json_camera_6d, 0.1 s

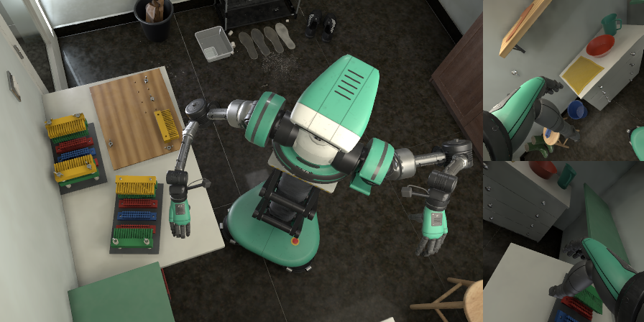R -214 233 1620, -8 41 91, 10 91 -41, 83, tips 15 -2 124, 21 96 126, 4 95 125, -13 96 122, -28 97 106. L 555 234 1349, -8 42 91, -7 -91 41, 96, tips 15 12 123, 21 -106 124, 4 -106 125, -13 -107 122, -28 -104 102. Base. Camera 1766, 7 -41 -91
{"right": {"position": [-0.214, 0.233, 1.620], "rotation": [0.992, -0.063, 0.111, 0.103, 0.908, -0.406], "gripper": 0.083, "thumb": [0.015, -0.002, 0.124], "index": [0.021, 0.096, 0.126], "middle": [0.004, 0.095, 0.125], "ring": [-0.013, 0.096, 0.122], "little": [-0.028, 0.097, 0.106]}, "left": {"position": [0.555, 0.234, 1.349], "rotation": [-0.995, 0.034, -0.099, -0.072, -0.909, 0.410], "gripper": 0.096, "thumb": [0.015, 0.012, 0.123], "index": [0.021, -0.106, 0.124], "middle": [0.004, -0.106, 0.125], "ring": [-0.013, -0.107, 0.122], "little": [-0.028, -0.104, 0.102]}, "base": [0.000, 0.000, 0.000]}

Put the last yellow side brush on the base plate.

{"right": {"position": [-0.246, 0.190, 1.638], "rotation": [0.996, 0.066, 0.057, -0.037, 0.912, -0.409], "gripper": 0.083, "thumb": [0.015, -0.003, 0.124], "index": [0.021, 0.096, 0.126], "middle": [0.004, 0.096, 0.125], "ring": [-0.013, 0.097, 0.122], "little": [-0.028, 0.097, 0.106]}, "left": {"position": [0.555, 0.234, 1.348], "rotation": [-0.995, 0.034, -0.099, -0.072, -0.909, 0.411], "gripper": 0.096, "thumb": [0.015, 0.012, 0.123], "index": [0.021, -0.106, 0.124], "middle": [0.004, -0.106, 0.125], "ring": [-0.013, -0.107, 0.122], "little": [-0.028, -0.104, 0.102]}, "base": [0.000, 0.000, 0.000]}
